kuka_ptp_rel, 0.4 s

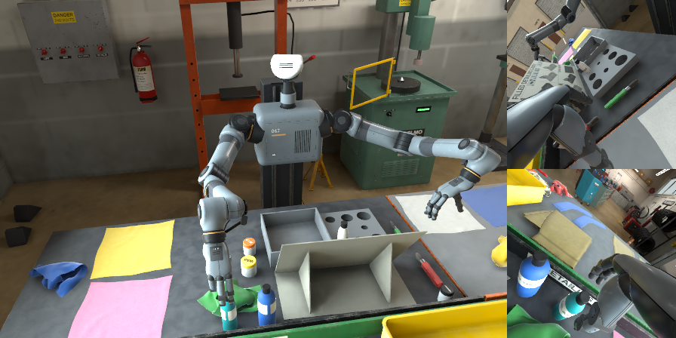R joints 61 37 -23 57 42 -73 13, 783 -322 985, 0 0 -100, 100 1 0, 71, tips 17 3 123, 28 90 124, 6 91 125, -13 40 67. L joints 30 67 1 77 102 -105 -83, 535 472 972, 14 1 -99, 0 100 1, 96, tips 17 13 122, 29 -106 123, 6 -107 125, -18 -107 121. Torso joints 604. Base. Camera 1511 -302 1782, -86 8 -50, 12 99 -4

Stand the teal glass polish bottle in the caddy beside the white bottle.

R: PTP_REL {A1 -1.55, A2 -0.84, A3 -0.36, A4 -0.96, A5 -0.56, A6 2.46, A7 -0.22}
R: GRIP(61.2)
R: SET_thumb({thumb_x -0.1, thumb_y 6.9, thumb_z 0.2})
R: SET_index({index_x -0.5, index_y -5.6, index_z 0.0})
R: SET_middle({middle_x 0.0, middle_y -5.2, middle_z 0.0})
R: SET_ring({ring_x 0.0, ring_y 1.0, ring_z -0.1})
